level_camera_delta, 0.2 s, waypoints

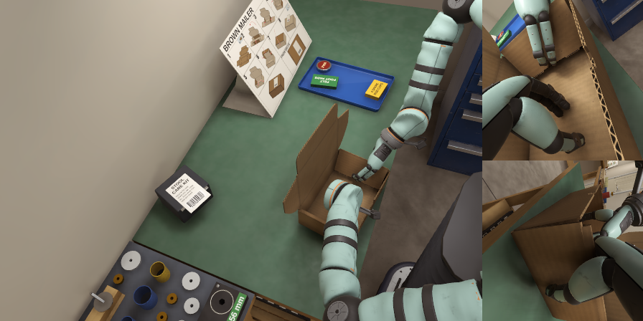R 222 965 632, -42 87 25, -56 -3 -83, 30, tips 13 28 105, 18 72 105, 4 69 106. L 155 978 516, -2 99 -11, -18 -12 -98, 35, tips 13 -16 105, 18 -64 106, 3 -63 106. Base. Camera 996, -11 81 58, 99 13 0

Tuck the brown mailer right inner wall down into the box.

R500499502502500503487t501511496i499491500m500494499 L499510498497500501504t500500500i500490500m500501500 B500500500
